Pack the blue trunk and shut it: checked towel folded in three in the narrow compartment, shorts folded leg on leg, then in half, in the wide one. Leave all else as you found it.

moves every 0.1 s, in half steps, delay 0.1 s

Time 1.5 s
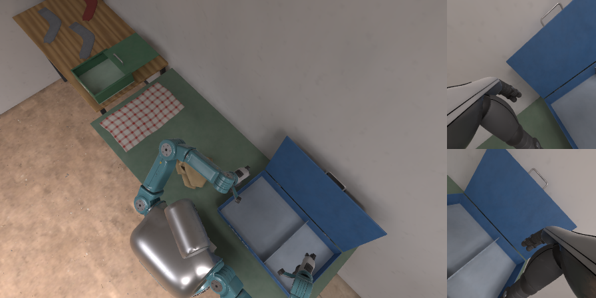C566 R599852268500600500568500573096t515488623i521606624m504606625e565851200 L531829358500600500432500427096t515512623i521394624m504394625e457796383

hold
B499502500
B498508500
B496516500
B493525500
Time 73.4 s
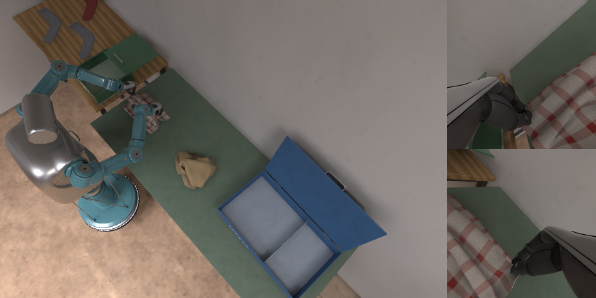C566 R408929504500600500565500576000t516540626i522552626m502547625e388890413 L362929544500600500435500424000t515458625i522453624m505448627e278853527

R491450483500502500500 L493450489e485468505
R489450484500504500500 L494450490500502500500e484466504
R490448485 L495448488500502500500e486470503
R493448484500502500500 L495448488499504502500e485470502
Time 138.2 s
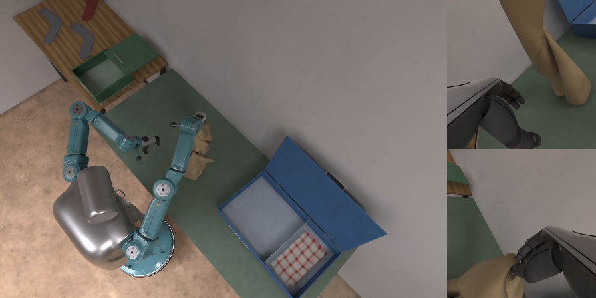C566 R482822424500600500540500592000t517539624i521558624m505551627e450808343 L415882421500600500428500431060t515491625i521416626m504416625e336829444

hold
hold
hold
hold
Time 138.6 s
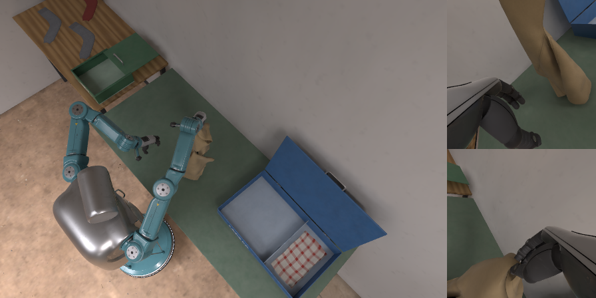C566 R482822424500600500540500592000t517539624i521558624m505551627e450808343 L415882421500600500428500431060t515491625i521416626m504416625e336829444

hold
hold
hold
hold
hold
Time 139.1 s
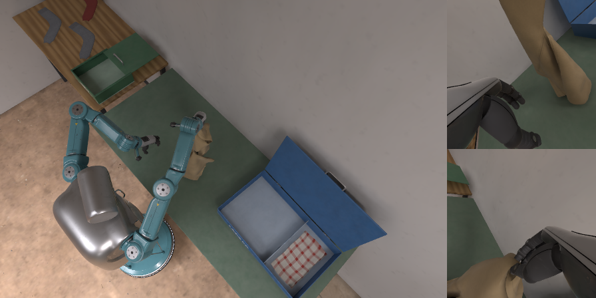C566 R482822424500600500540500592000t517539624i521558624m505551627e450808343 L415882421500600500428500430060t515491625i521416626m504416625e336829444

hold
hold
L502512513496502495500t500498500i500502500m500502500
L506528529490504489500t500497500m500501500
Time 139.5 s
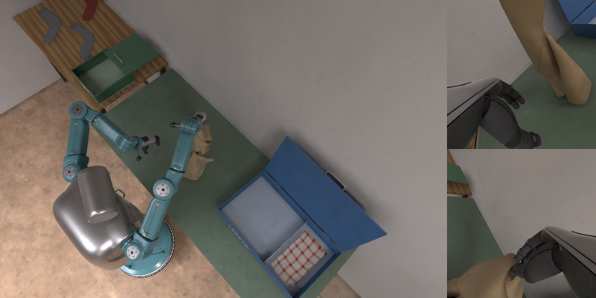C566 R483822424500600500540500592000t517539624i521558624m505551627e450808343 L416883422501600499428500431060t515491625i521416626m504416625e334830445

L511544544483504485500t500489499i500507499m500504499
L516554551481506482500t500498500i500501500m500501500
L519560553477508479500t500501500
L521562550478508478500
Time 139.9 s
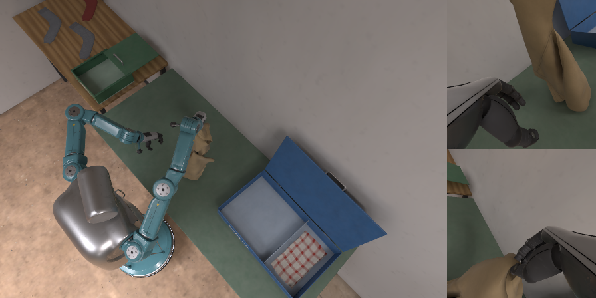C566 R482822424500600500540500592000t517539624i521558624m505551627e450808343 L420893432513598484425499434053t515486624i521419625m504418625e325840445

L525562548477506477500
L528564547476506478500
L530564543476508478500
L530564539476508478500e520524505
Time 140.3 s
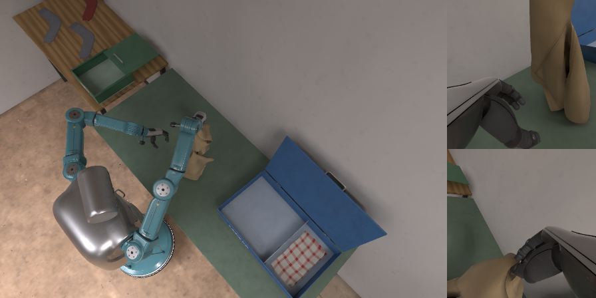C566 R482822424500600500540500592000t517539624i521558624m505551627e450808343 L426907441526591466421499439055t515488625i521418626m504418625e323848445

Re501500498 L532564536475508480500e531528507
L539562532475508480500e537554504
Re504502498 L546564528476508481500e542588492
L552562519476508481500e550604483
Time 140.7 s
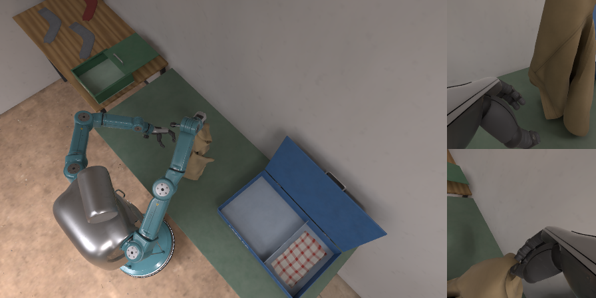C566 R482822424500600500540500592000t517539624i521558624m505551627e450808343 L435920447534578448417499444055t515488625i521418626m504418625e331859444

Re504502498 L553562508476508481500e560604473
L556560503476508481500e573594467
L554556499479508485500e584580461
L550548497480506486500e590560458
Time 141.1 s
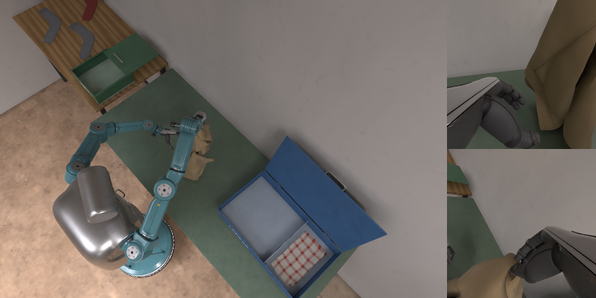C566 R483822424500600500540500592000t517539624i521558624m505551627e450808343 L447932447539563433414500449055t515488625i521418626m504418625e347879437

Re504500498 L539538497485504491500e584538461
L527526498490504494500e570522469
L514514499e538508483
Le512502495
